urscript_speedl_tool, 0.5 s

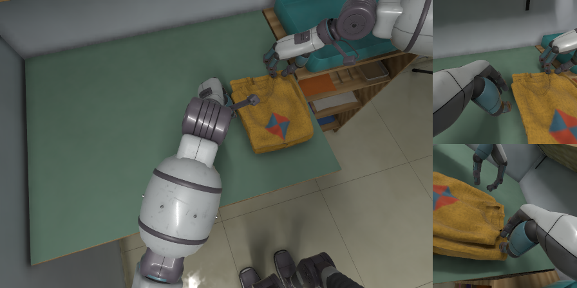R 216 656 520, -6 100 8, -99 -6 9, 14, tips 21 42 152, 30 76 154, 6 77 154. L 45 640 378, 40 90 16, 43 -3 -90, 31, tips 22 -33 153, 30 -84 154, 6 -84 154. Base. Camera 721, 2 93 38, 100 -2 0

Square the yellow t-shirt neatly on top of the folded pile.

speedl(in_tool([0.001, 0.004, 0.000, 0.00, 0.00, 0.00]), a=5) # right
rq_move(255) # right
set_thumb([0.005, 0.049, -0.018]) # right
set_index([-0.001, -0.033, -0.011]) # right
set_middle([0.000, -0.017, -0.006]) # right
speedl(in_tool([0.000, 0.000, 0.000, 0.00, 0.00, 0.00]), a=5) # left
rq_move(189) # left
set_thumb([0.000, 0.000, 0.000]) # left
set_index([0.000, 0.000, 0.000]) # left
set_middle([0.000, 0.000, 0.000]) # left
set_base([0.000, 0.000, 0.000])
